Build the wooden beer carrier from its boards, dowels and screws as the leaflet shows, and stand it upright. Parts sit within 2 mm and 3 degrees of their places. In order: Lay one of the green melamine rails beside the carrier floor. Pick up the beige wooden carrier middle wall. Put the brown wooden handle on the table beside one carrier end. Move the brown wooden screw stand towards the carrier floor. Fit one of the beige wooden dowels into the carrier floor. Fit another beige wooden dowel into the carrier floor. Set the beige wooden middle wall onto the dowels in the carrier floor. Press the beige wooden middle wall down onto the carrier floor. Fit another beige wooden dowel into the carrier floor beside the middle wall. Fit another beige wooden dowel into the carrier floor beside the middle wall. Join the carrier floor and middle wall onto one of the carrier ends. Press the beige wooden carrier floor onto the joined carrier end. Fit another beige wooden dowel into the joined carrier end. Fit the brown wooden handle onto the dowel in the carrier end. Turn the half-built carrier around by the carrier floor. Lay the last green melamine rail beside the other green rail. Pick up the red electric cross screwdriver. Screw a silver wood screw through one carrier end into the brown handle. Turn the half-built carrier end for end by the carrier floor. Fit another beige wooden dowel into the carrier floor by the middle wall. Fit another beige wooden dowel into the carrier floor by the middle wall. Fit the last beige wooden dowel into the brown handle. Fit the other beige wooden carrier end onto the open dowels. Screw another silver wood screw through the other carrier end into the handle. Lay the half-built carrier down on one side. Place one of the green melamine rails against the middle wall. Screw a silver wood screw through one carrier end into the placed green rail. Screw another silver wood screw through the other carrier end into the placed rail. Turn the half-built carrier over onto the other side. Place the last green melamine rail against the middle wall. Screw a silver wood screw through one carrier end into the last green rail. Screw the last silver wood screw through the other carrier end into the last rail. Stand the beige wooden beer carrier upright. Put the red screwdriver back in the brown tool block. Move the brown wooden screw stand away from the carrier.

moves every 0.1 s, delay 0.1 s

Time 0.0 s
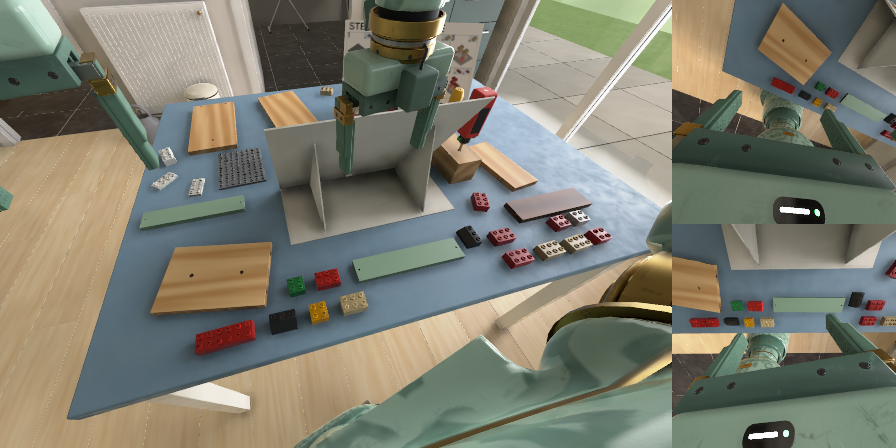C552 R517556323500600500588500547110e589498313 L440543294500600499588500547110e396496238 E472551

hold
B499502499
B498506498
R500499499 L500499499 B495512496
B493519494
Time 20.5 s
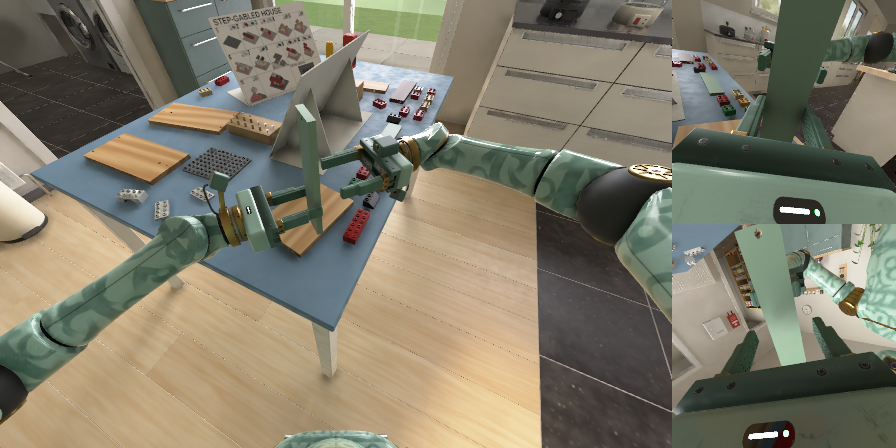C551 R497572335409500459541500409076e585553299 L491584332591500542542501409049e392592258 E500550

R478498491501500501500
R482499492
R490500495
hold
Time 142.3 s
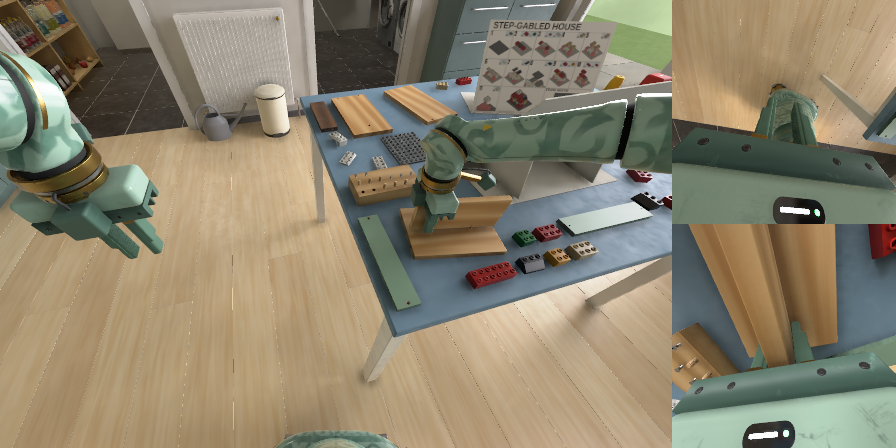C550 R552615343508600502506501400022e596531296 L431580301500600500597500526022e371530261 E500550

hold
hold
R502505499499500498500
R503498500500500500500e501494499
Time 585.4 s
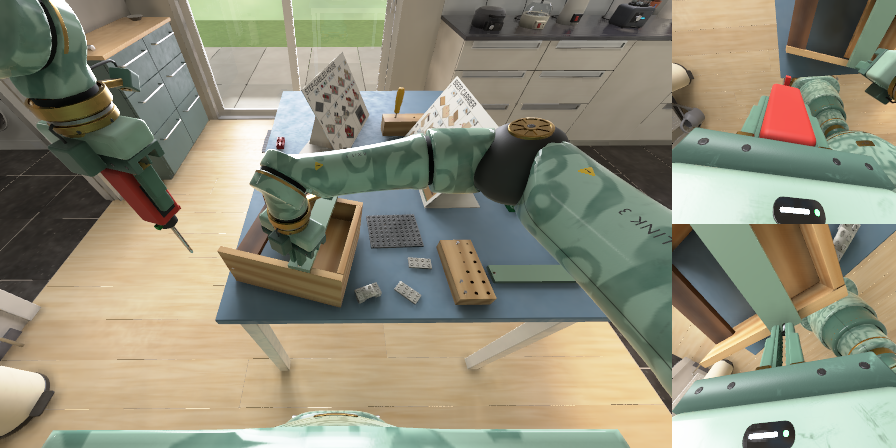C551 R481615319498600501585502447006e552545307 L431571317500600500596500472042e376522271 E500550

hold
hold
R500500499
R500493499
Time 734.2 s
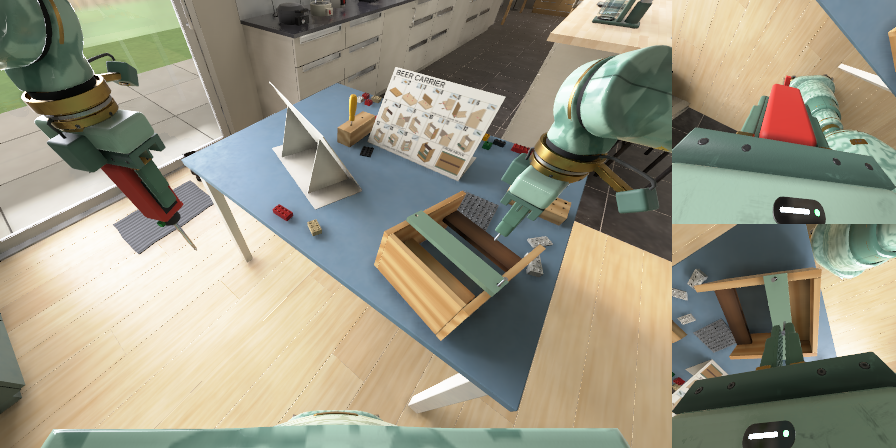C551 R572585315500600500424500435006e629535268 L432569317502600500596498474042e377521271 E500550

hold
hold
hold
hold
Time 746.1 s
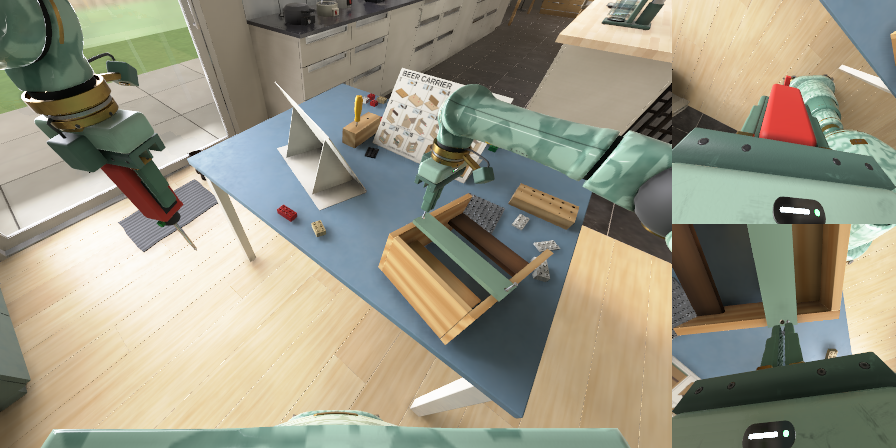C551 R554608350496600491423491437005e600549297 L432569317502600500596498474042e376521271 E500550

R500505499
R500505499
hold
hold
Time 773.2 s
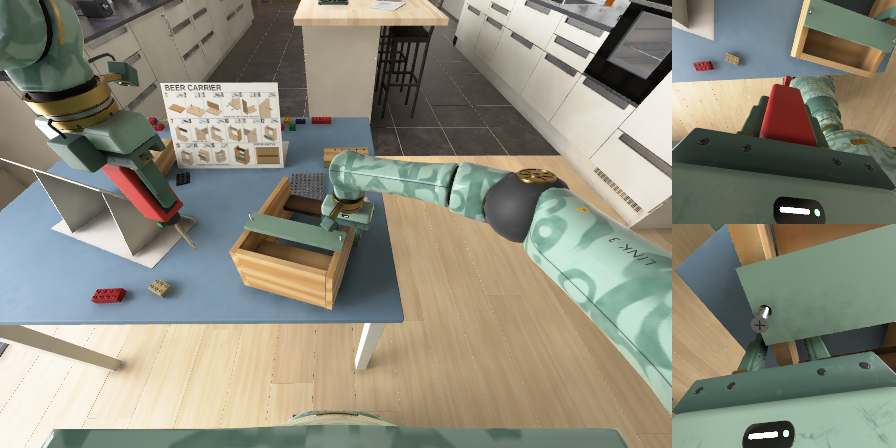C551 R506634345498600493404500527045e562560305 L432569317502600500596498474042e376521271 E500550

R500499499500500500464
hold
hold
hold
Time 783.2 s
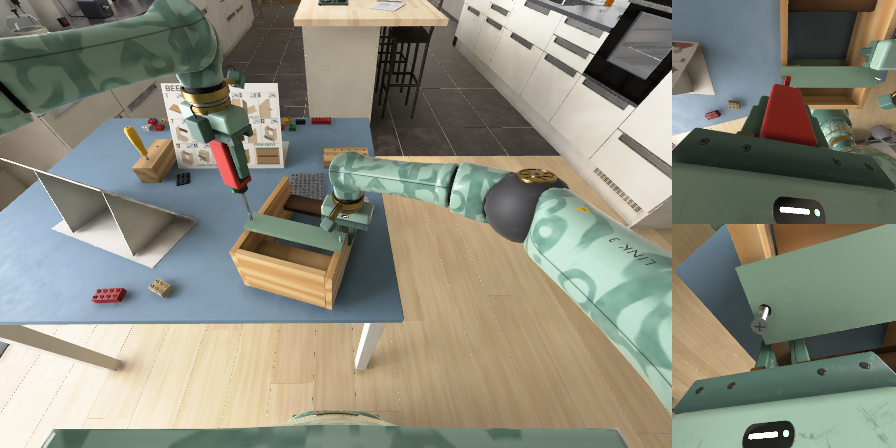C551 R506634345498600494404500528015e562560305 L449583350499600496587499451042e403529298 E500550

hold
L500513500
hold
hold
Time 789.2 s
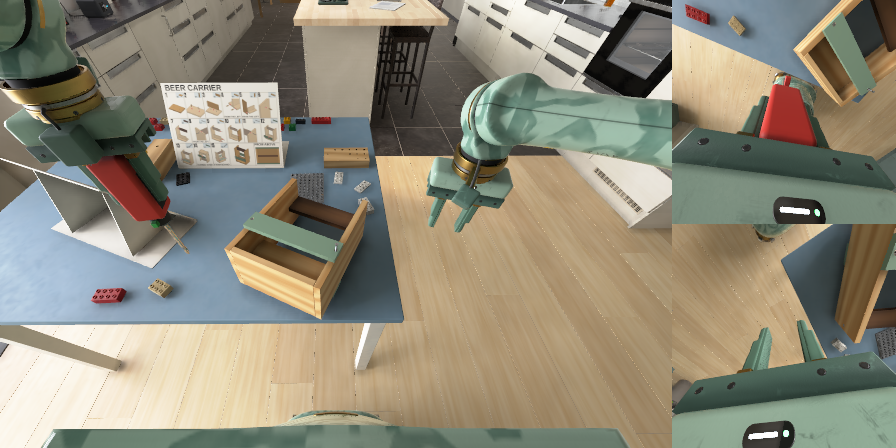C551 R557592323499600499404499527037e620534281 L431567314503600496598498517042e376517268 E500550

R535490482500500499500
R523494488
hold
R503500499
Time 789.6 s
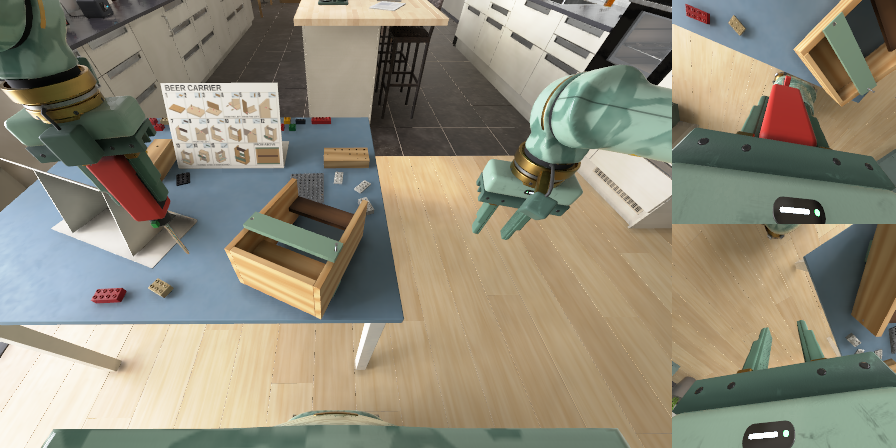C551 R569589317500600501404500527037e627534272 L431567314503600496598498517042e376517268 E500550

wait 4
R500500499
hold
hold
hold
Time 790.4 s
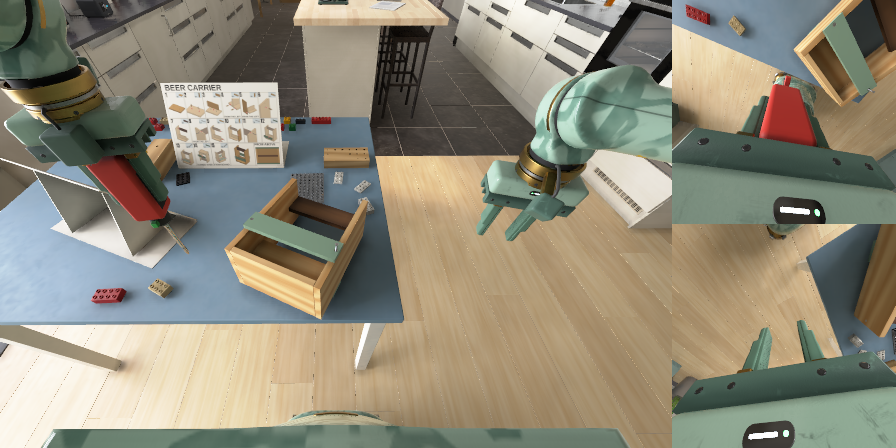C551 R570589316500600500404500527037e627534271 L431567314503600496598498517042e376517268 E500550

B499499500
B495494500
B489488500
B484481500
B479476500
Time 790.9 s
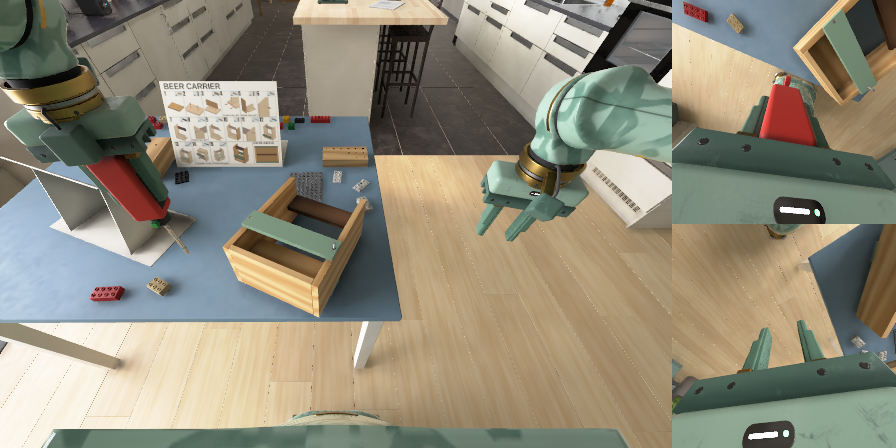C551 R570589316500600500404501527037e628534271 L431567314503600496598498517042e377517268 E500550

B475471501
B472467501
B469465501
B468463500
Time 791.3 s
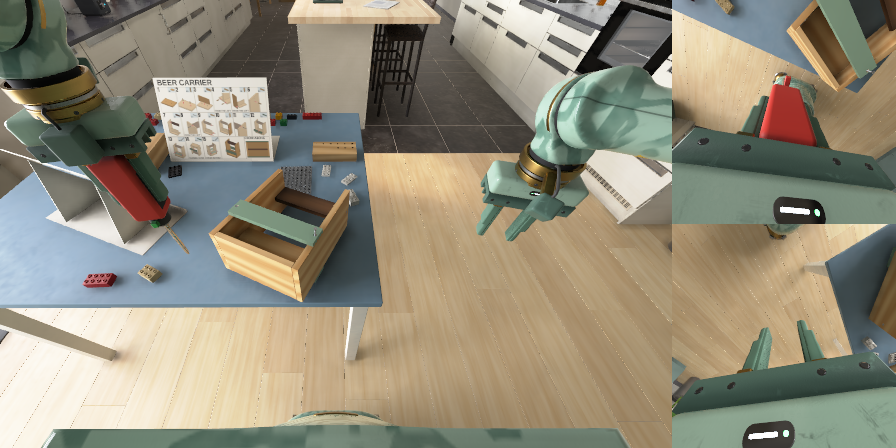C551 R570589316500600500404500527037e629534270 L431567314503600496598498517042e378517266 E500550

B468462500
B468463500
B470466501
B474470501
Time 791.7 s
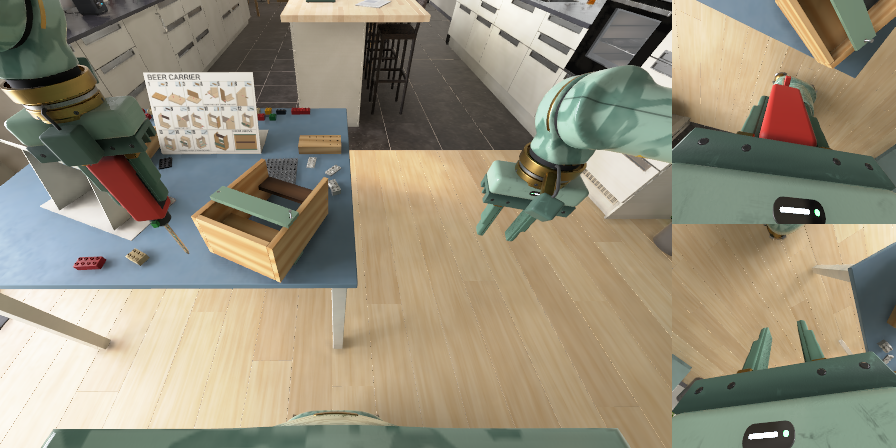C551 R570589316500600500404500527037e628534270 L431567314503600496598498517042e377517267 E500550

B477474500
B482479500
B487485500
L499499500 B493492500
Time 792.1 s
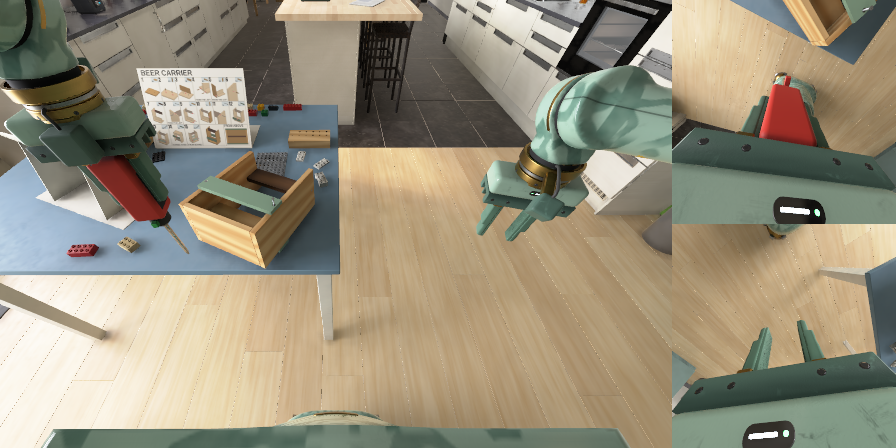C551 R570589317500600500404500527037e627534271 L431566314503600496598498517042e376517268 E500550

L498500500500500500500 B498496502
B502494507
L500499501 B506487514
B509480522
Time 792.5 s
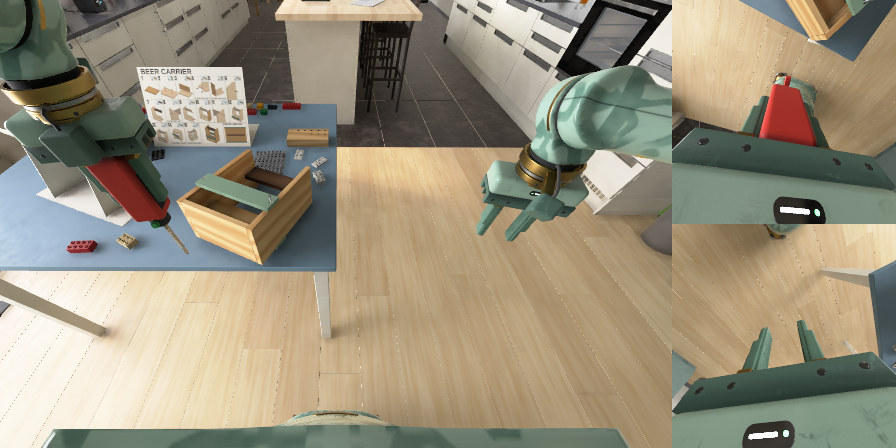C551 R570589316500600500404500527037e628534273 L431567314503600496598498517042e377517268 E500550

B511474530
B514468538
B517461545
B520455551
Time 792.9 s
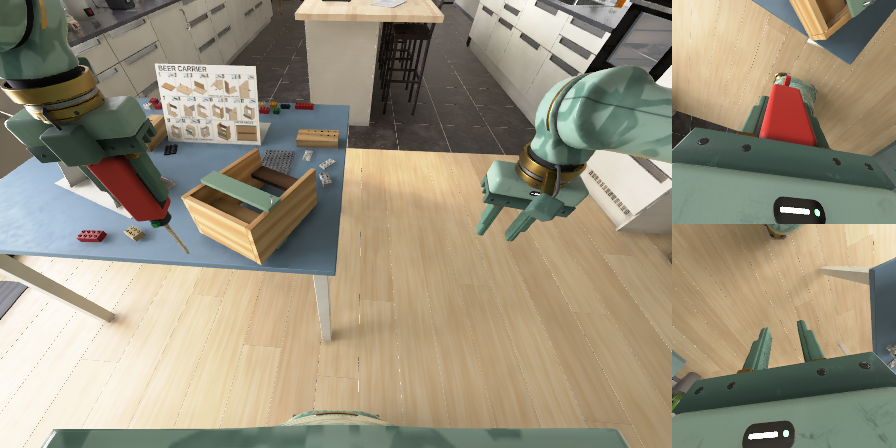C551 R570589317500600500404500527037e629534275 L431567314503600497598498517042e378517267 E500550

B522450557
B525446562
B527442566
B528439570
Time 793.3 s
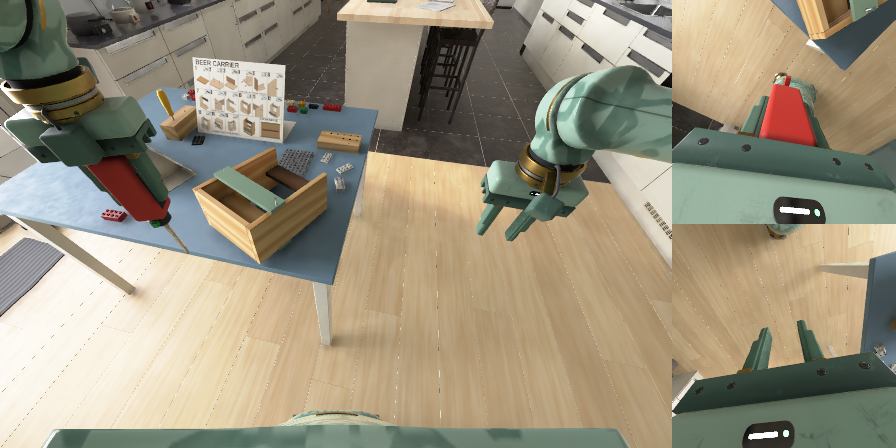C551 R570589317500600500404500527037e627534272 L431567314502600497598498517042e376517269 E500550

B529436573
B531435575
B532434577
B531433577
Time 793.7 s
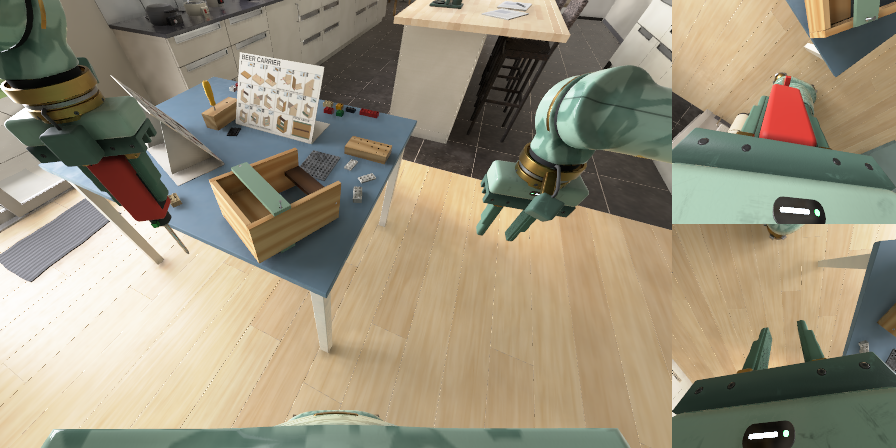C551 R570589317500600500404500527037e627534272 L431566314502600497598498517042e376517269 E500550

B531432578
L500498499 B531434577
B530436574
B529438570
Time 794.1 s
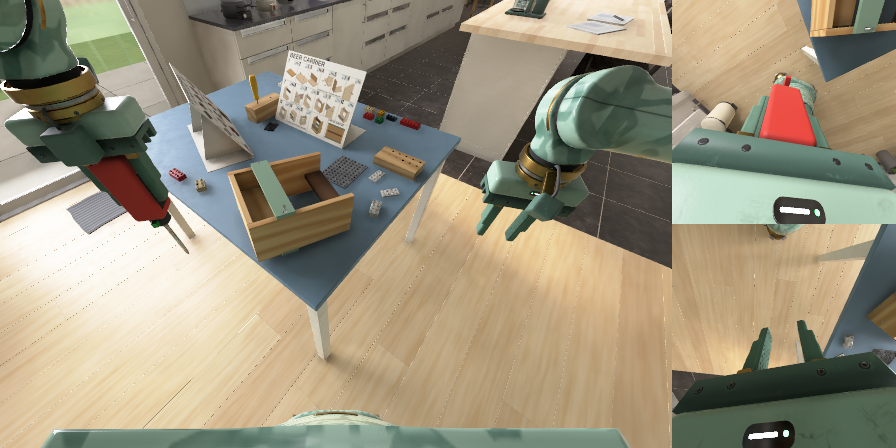C551 R570589317500600500404500527037e626534272 L431566314502600497598498517042e375517269 E500550

B527441567
B526445564
B523449559
B520454552
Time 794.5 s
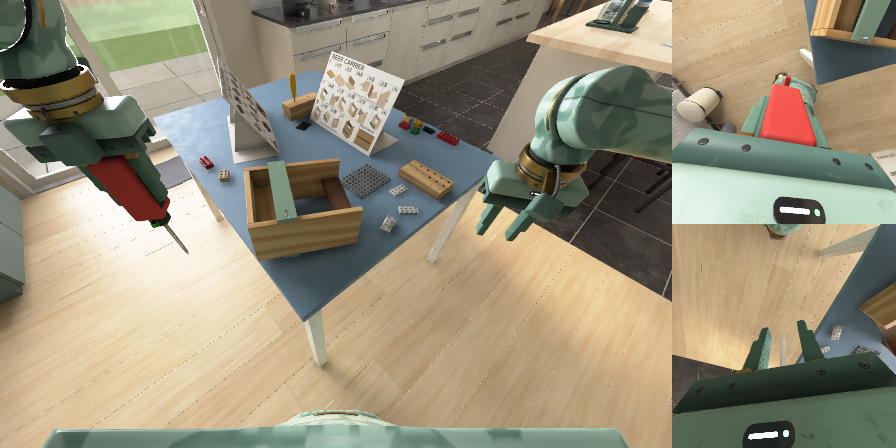C551 R570589317500600500404500527037e628534275 L431566314502600497598498517042e377517267 E500550

B518459546
B515465540
B512471532
B510478525
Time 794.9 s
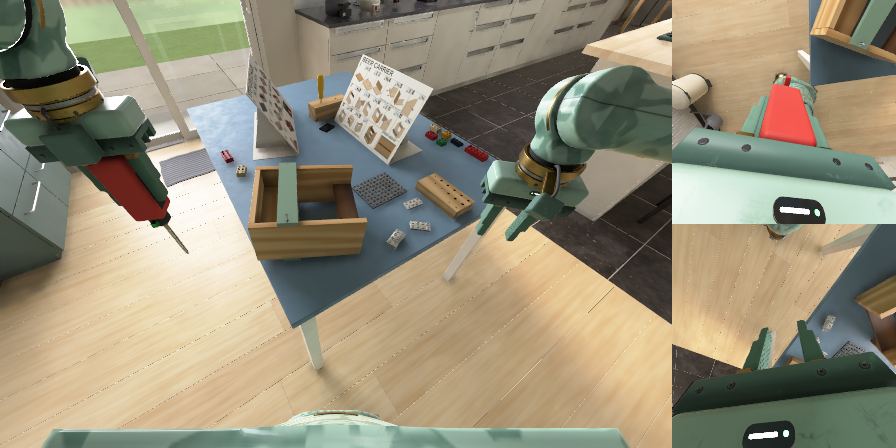C551 R570589316500600500404500527037e626534271 L431566314502600496598498517042e375517268 E500550

B507485518
B503492509
hold
hold
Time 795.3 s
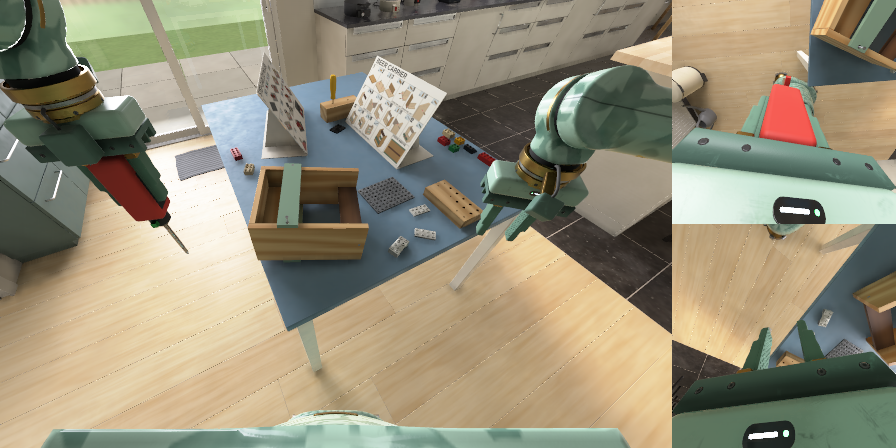C551 R570589316500600500404500527037e627534271 L431567314502600496598498517042e376517268 E500550

hold
hold
hold
hold
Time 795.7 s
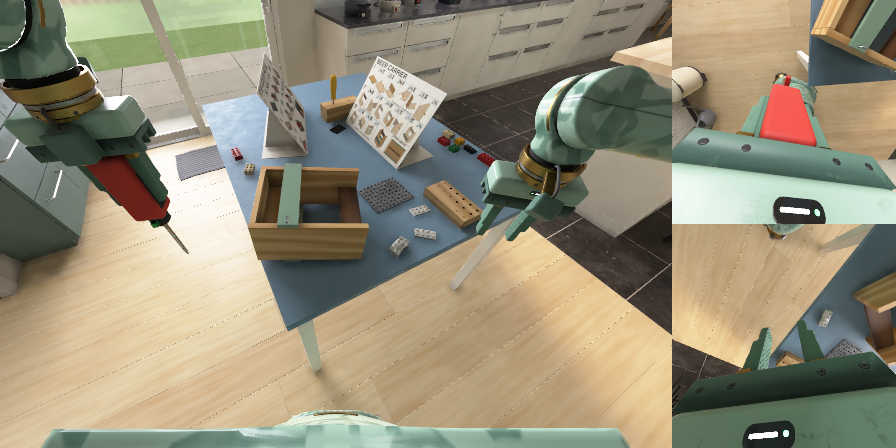C551 R570589316500600500404500527037e627534271 L431567314502600496598498517042e376517268 E500550

hold
R491502503500504502508
R481504508500509504500
R472506512499514506500
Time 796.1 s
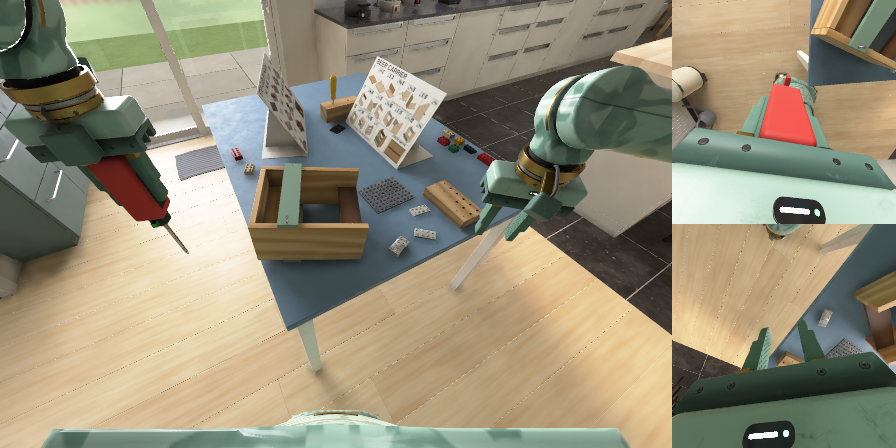C551 R567590318498600500405498531045e625534274 L431566314502600496598498517042e376517268 E500550

R466506514498516508500
R463507515498517509500
R463507515498518509500
R463507515498518509500
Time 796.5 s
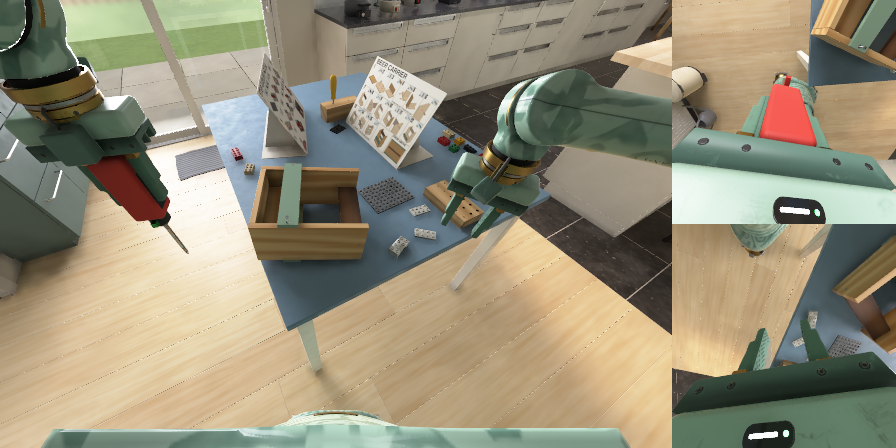C551 R553593324487599498415490552045e618536283 L431567314502600496598498517042e376517268 E500550

R463507515497518509500
R463507515496518509500
R463507515496517509500
R463506515495517508500
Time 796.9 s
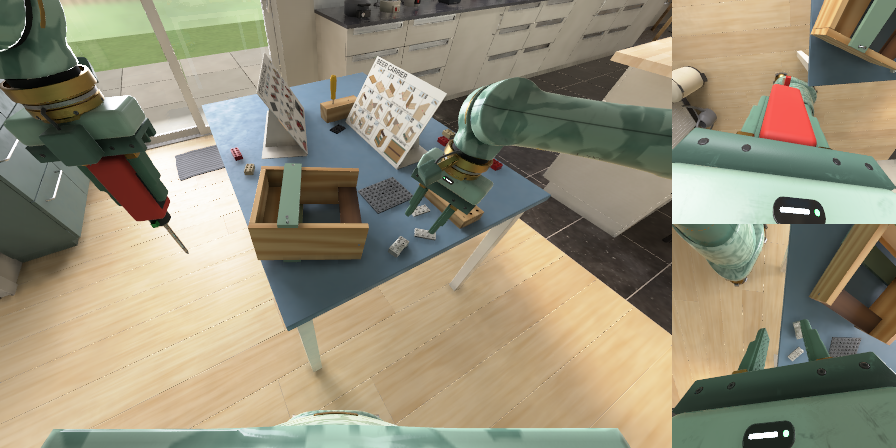C551 R540595329476597498431485571045e612538289 L431567314502600496598498517042e376517268 E500550

R463506515495517508500
R463506515494517509500e479506514
R463507515494517509500
R463507516493517508500
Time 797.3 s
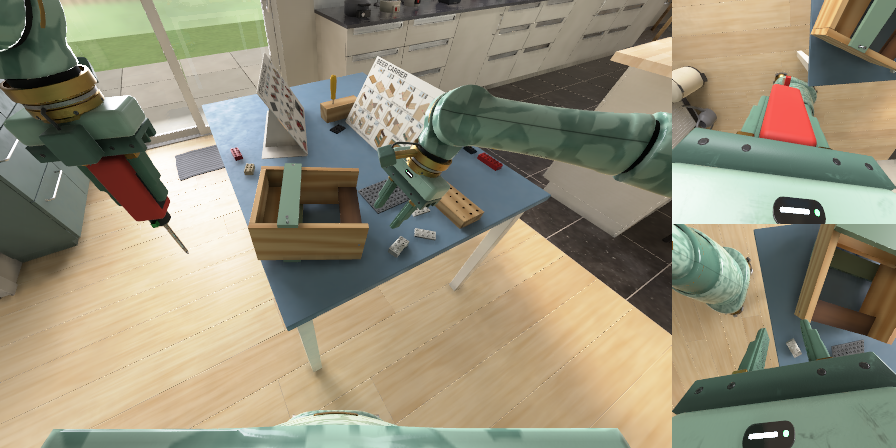C551 R522599337463593497455485588045e600542297 L431566314502600496598498517042e376517268 E500550

R463506515493517508500
R464506515493516509500
R464507515492516509500
R462511514492515508500
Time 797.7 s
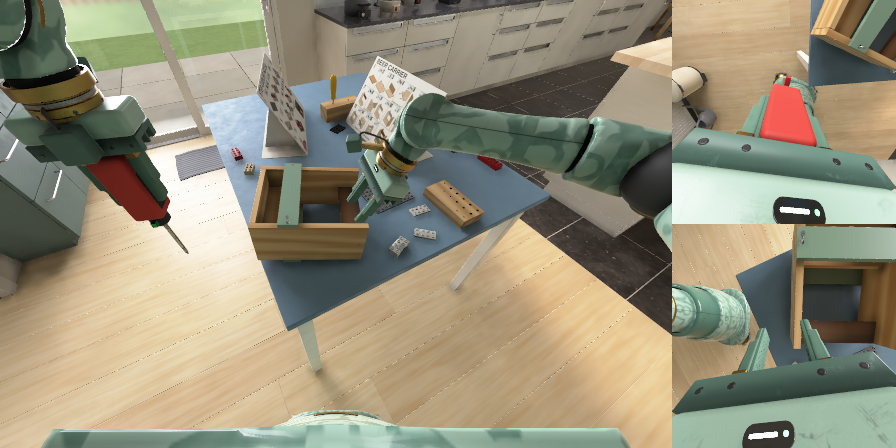C551 R508601342453588496476491597045e592545301 L431566314502600496598498517042e376517268 E500550

R462515512493513507500
R470520507495508504500
R479520502498504502500
R490513499e490504502
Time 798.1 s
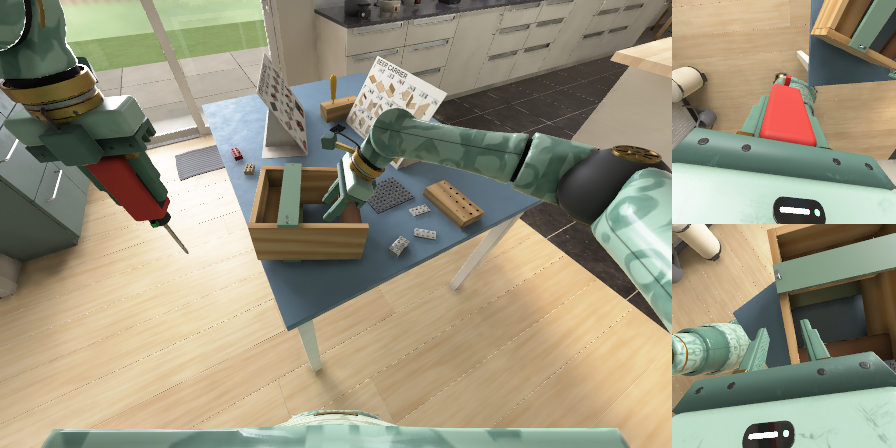C551 R494608347445583496494501600045e580552304 L431566314502600496598498517042e376517268 E500550

R497505499e498500500
hold
hold
R494508500
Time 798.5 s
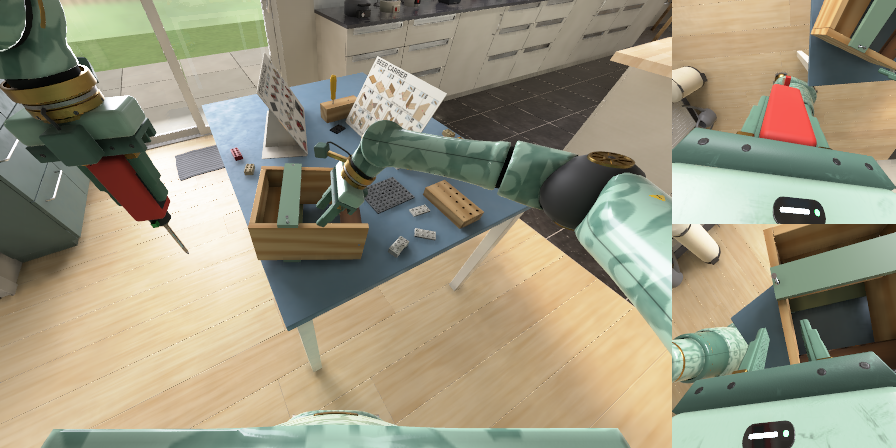C551 R491611347444583496495501600045e577554305 L431567314502600496598498517042e376517268 E500550

R488517500
R486520499
R488518499
R489517499
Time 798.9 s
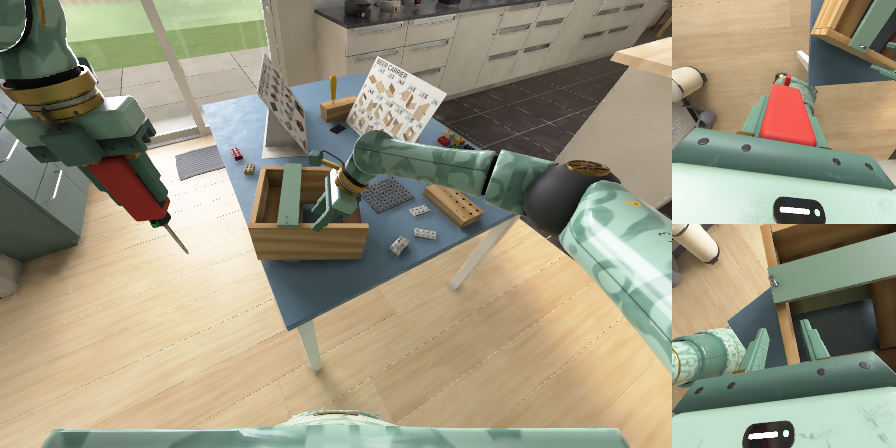C551 R486618347444583496495501600045e571558304 L431567314502600496598498517042e376517268 E500550

R489517499
R489516499501499500500
R489516498
R489516499
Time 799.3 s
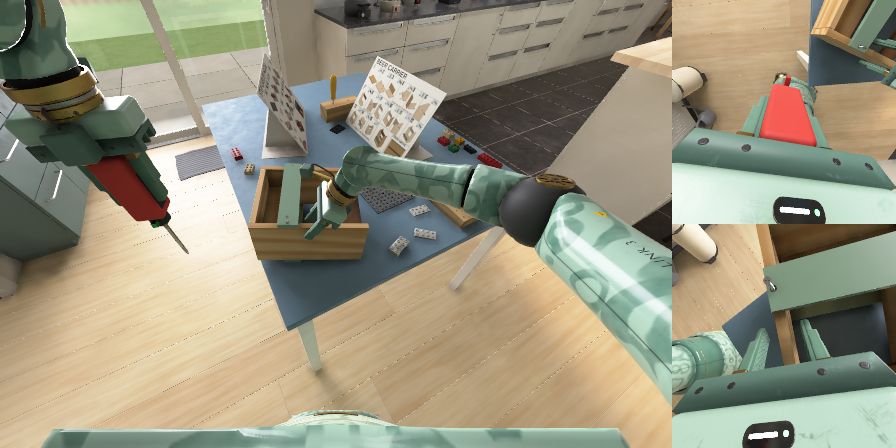C551 R482625347444583496494501600045e567562304 L431567314502600496598498517042e376517268 E500550

R490515499
R494509499
hold
hold
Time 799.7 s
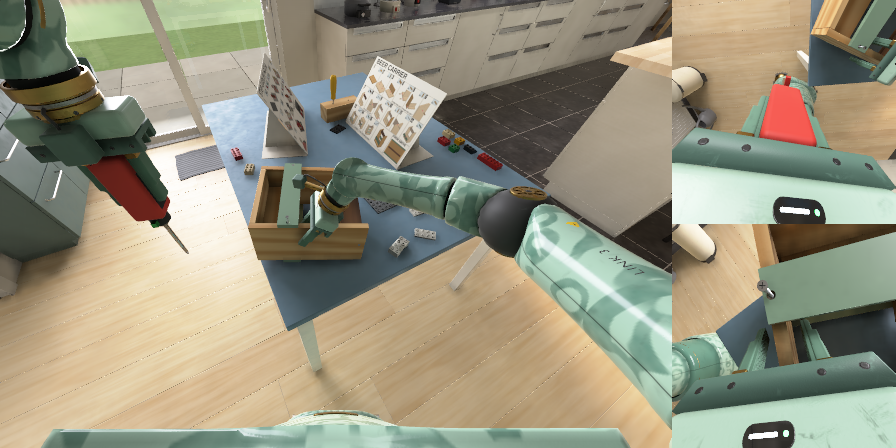C551 R478631347444583496494501600045e562566303 L431567314502600496598498517042e376517268 E500550

hold
hold
hold
R500499500500500500460
R500499500500500500460
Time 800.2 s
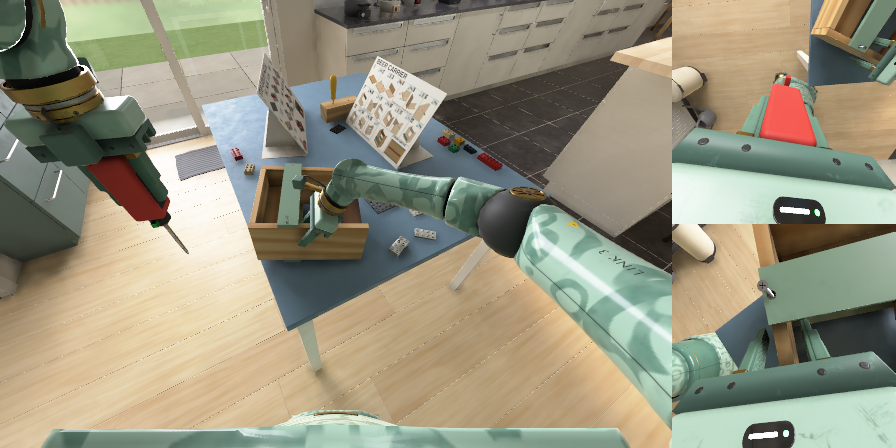C551 R478631347444583496494501600030e562566303 L431567314502600496598498517042e376517268 E500550

R500499499500500500470
hold
hold
hold
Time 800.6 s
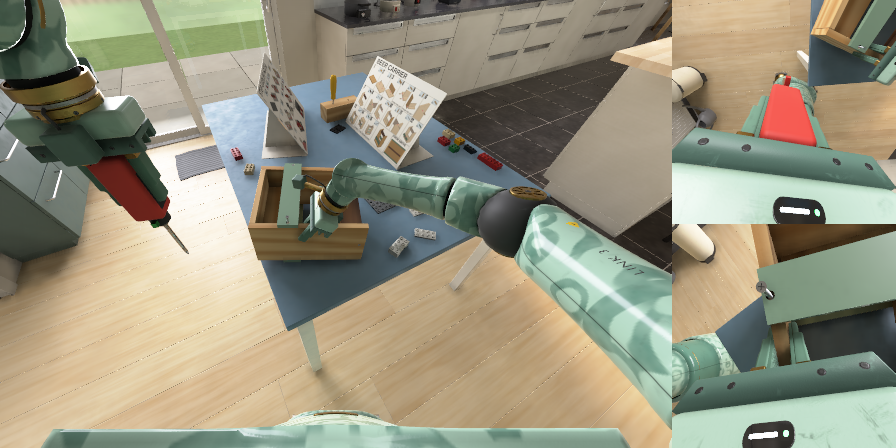C551 R478631347444583496494501600015e562566303 L431567314502600496598498517042e376517268 E500550

hold
L508498505500495500500
L516498511500490501500
L523498516501486501500
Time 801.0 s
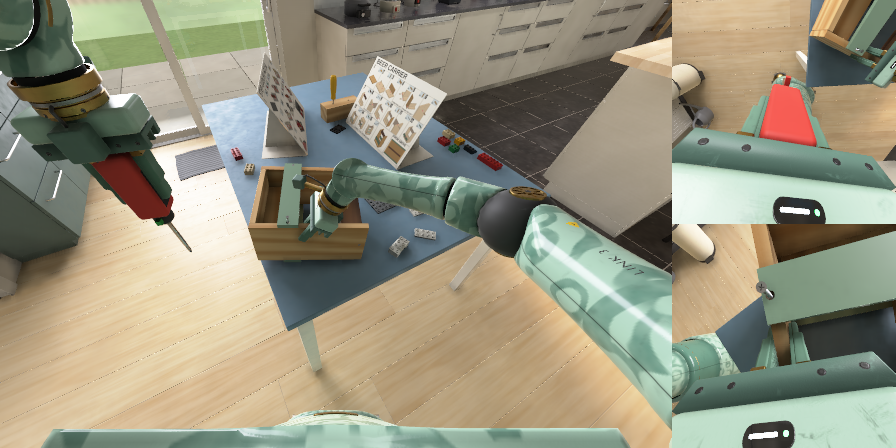C551 R478631347445583496494501600015e562566303 L434567317502600496597499524042e379515271 E500550

L527497520501483501500
L529497521501482501500
L530497522502481501500
L530497522502481501500
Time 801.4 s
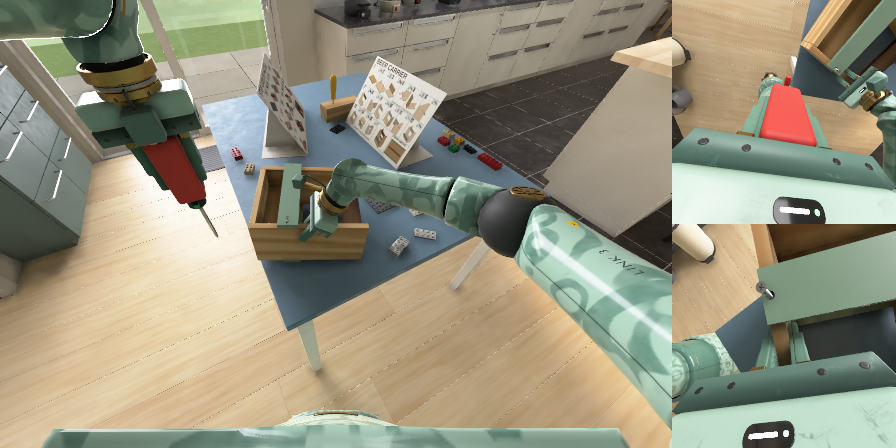C551 R478631347444583496494501600015e562566303 L444566324501600497589500545042e386511279 E500550

L530497522502481500500
L531497523502481500500
L530497523502481500500
L530497522502481500500
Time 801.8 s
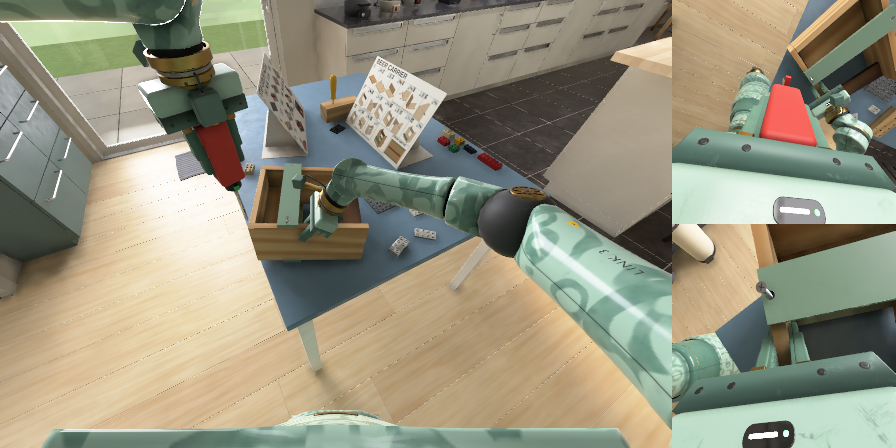C551 R478631347444583496494501600015e562566303 L457566334500600499573501568042e399506288 E500550

L530498522502481500500
L529503521501482500500
L525510519501484500500
L516518512502490500500
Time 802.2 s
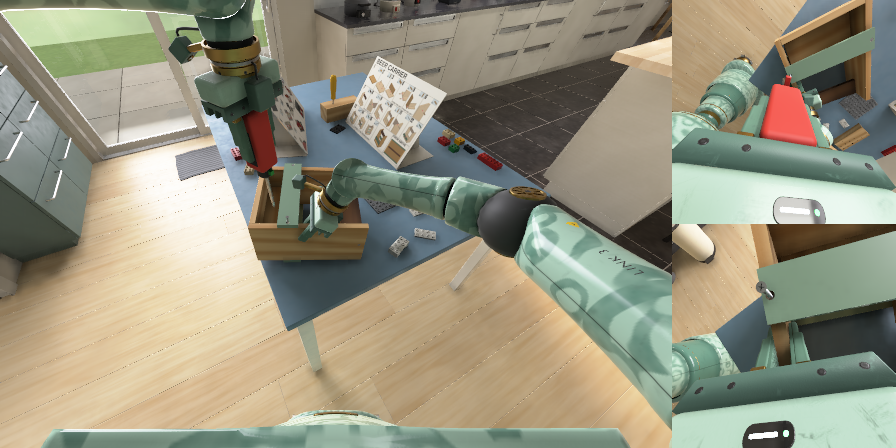C551 R478631347444583496494501600015e561566303 L470568345499600500551500586042e417505296 E500550

L506522504
L500515500501499500500
hold
hold
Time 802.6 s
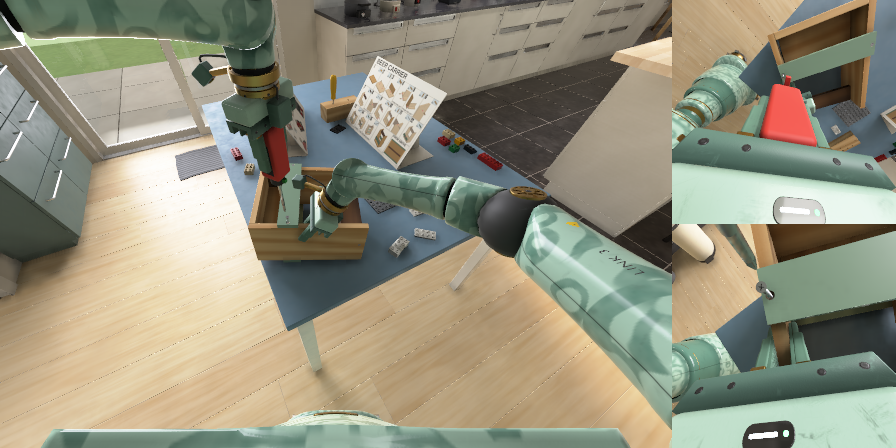C551 R478631347445583496494501600015e562566303 L472575346499600501547499588042e419508298 E500550

hold
hold
L502501498499500501500
L505504498499500503500
L507505498499500504500
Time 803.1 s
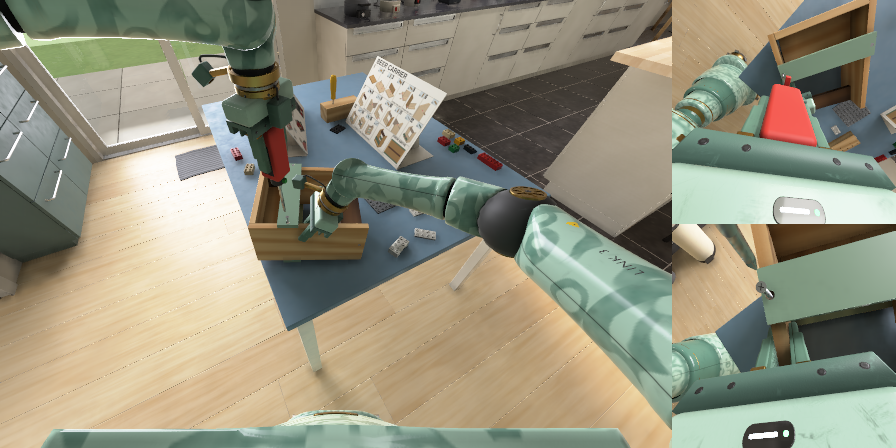C551 R478631347445583496494501600015e562566303 L472575346498600500547500588042e421508299 E500550

L506505499500500503500
L503504499
L501504499
L500503498
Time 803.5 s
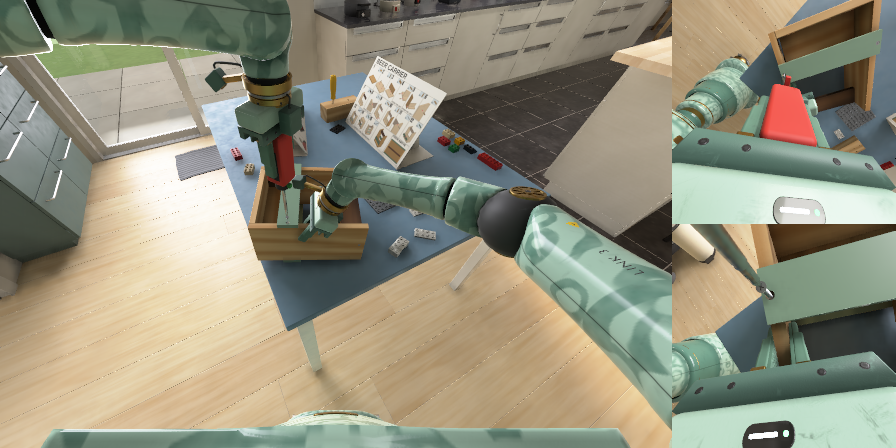C551 R478631347444583496494501600015e562566303 L474578346495600500547502588042e423509299 E500550

L500502499
L499503499
L499504500
L499505500
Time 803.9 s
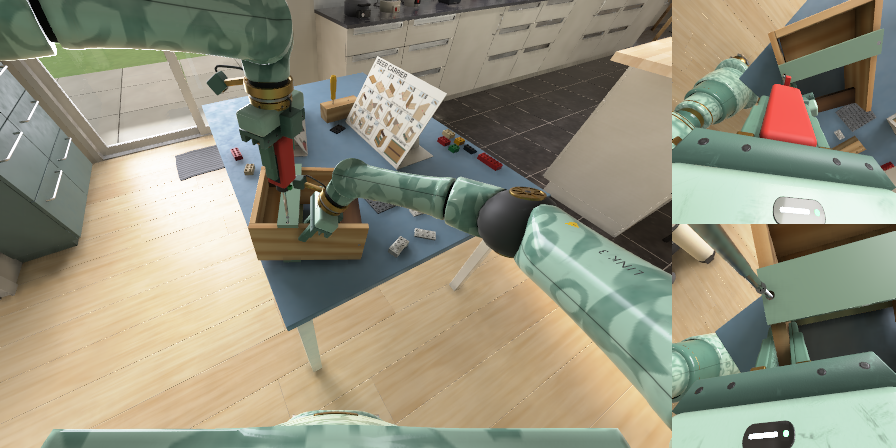C551 R478631347444583496494501600015e561566303 L474579346495600500547502588042e423509300 E500550

L499505500
L499505500
hold
L499504499
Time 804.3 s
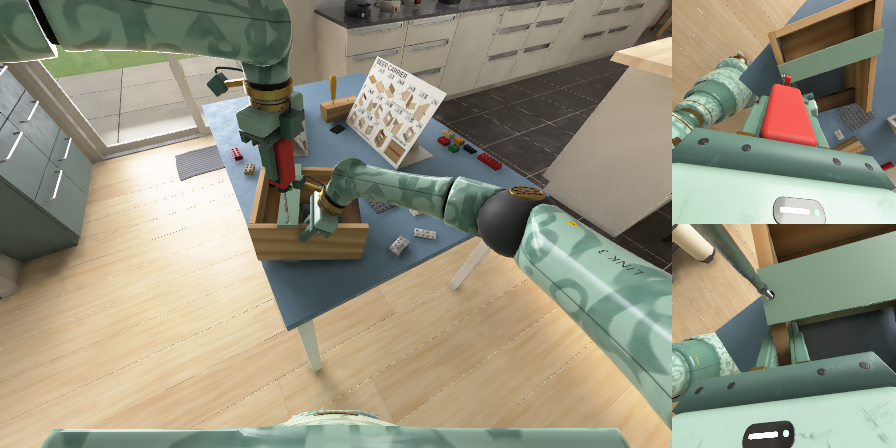C551 R478631347445583496494501600015e561566303 L474579346495600501547502588042e423509300 E500550

hold
L500505499
hold
L500505499
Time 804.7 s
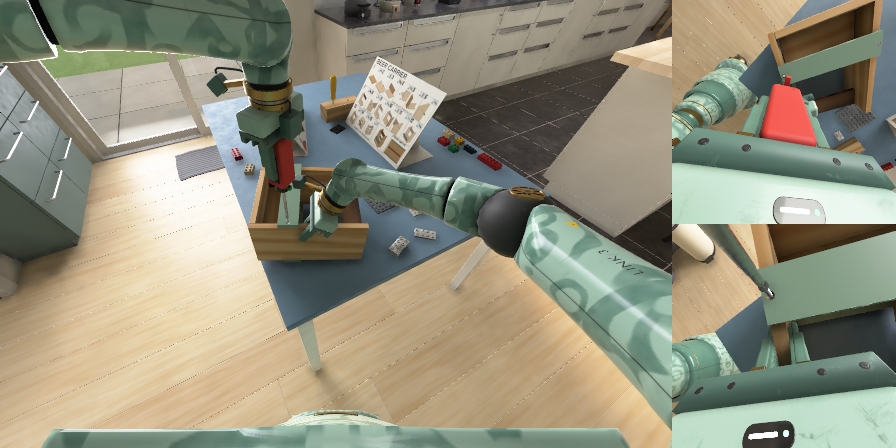C551 R478631347445583496494501600015e561566303 L474579346494600501547502588042e423509300 E500550

hold
L499505499
hold
hold
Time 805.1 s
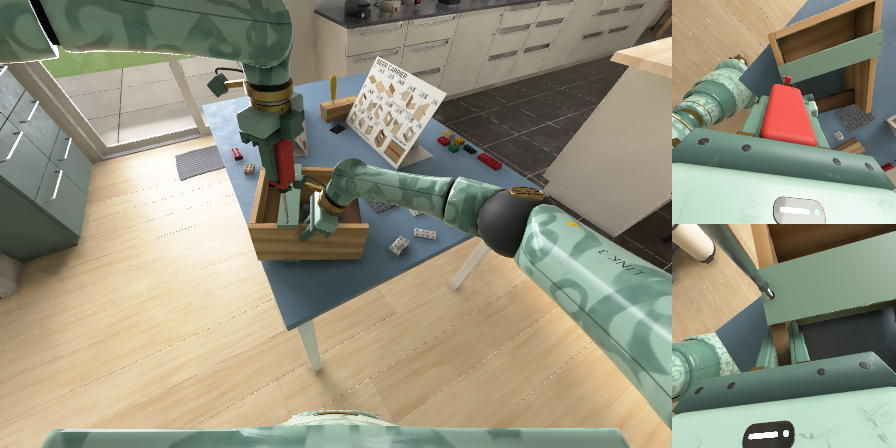C551 R478631347445583496494501600015e561566303 L474579346494600501547502588042e423509300 E500550

hold
hold
hold
L500505499
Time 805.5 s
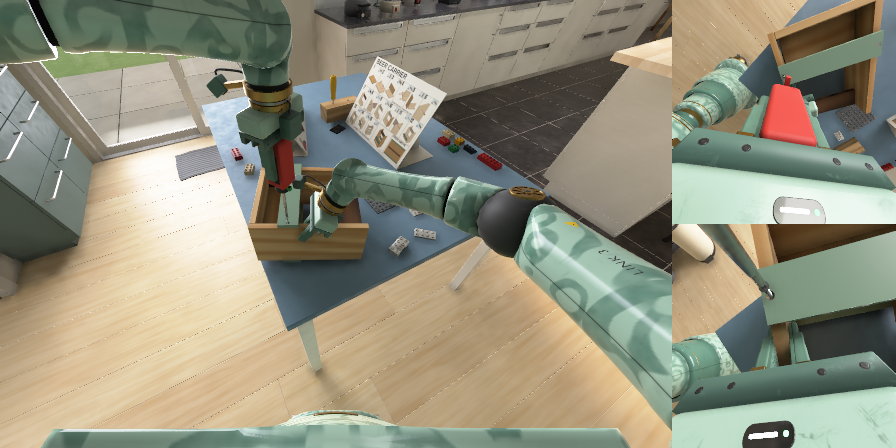C551 R478631347445583496494501600015e561566303 L474580346494600501547502588042e423509300 E500550

hold
L500506499
hold
hold
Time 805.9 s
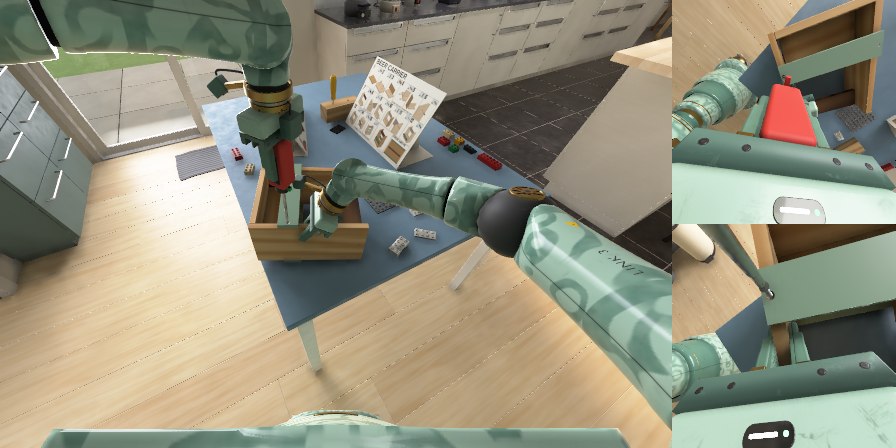C551 R478631347445583496494501600015e561566303 L474580346494600501547502588042e423509300 E500550

L500506499
L500507499
hold
hold
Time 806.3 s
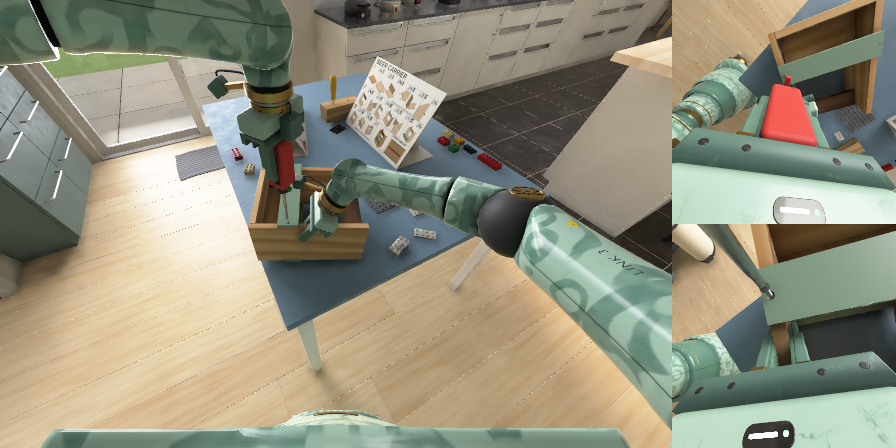C551 R478631347445583496494501600015e561566303 L474580346494600501547502588042e423510300 E500550

hold
L500507500
L500508499
L499509499
